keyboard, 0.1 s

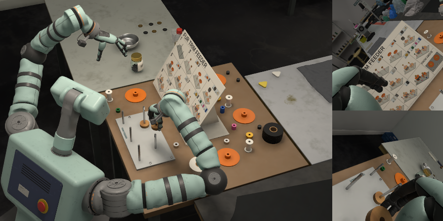R -36 1286 1307, 0 100 0, -50 0 87, 31, tips 12 16 104, 18 60 105, 3 60 105. L -197 1101 1474, 6 100 1, -97 6 -24, 81, tips 13 10 103, 18 -89 104, 3 -89 105. Base. Camera 1428, 0 68 73, 100 0 0

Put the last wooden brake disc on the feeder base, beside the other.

R> a2 f8 x15
